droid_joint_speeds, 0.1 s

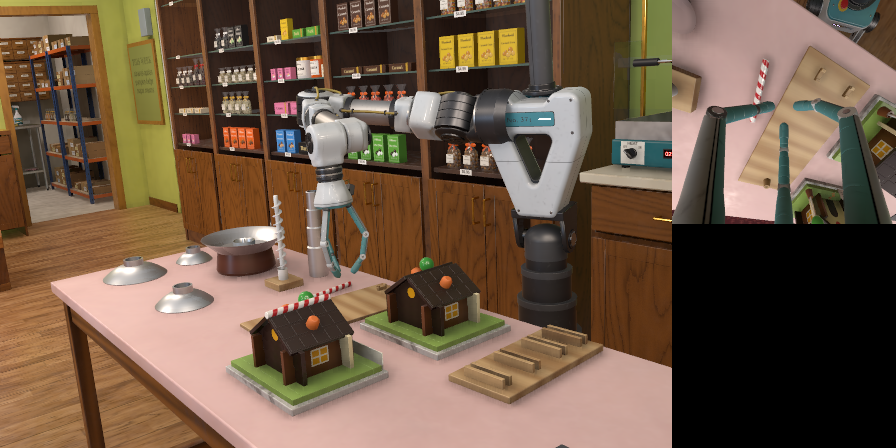R joints 126 77 -124 138 93 -77 -11, 431 -298 65, 2 9 -100, 34 94 9, 33, tips 0 -23 200, 20 11 199, -20 12 199. Torso joints 277. Base. Camera 1569 654 502, -75 -63 -22, -63 77 -8

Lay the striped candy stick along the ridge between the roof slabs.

[-0.16, 0.08, -0.08, 0.04, -0.33, 0.00, -0.30, 0.81, 0.000, 0.000, 0.000, 0.000, 0.000, 0.000, 0.000, 0.000, 0.000, 0.000, 0.000, 0.000, 0.00]
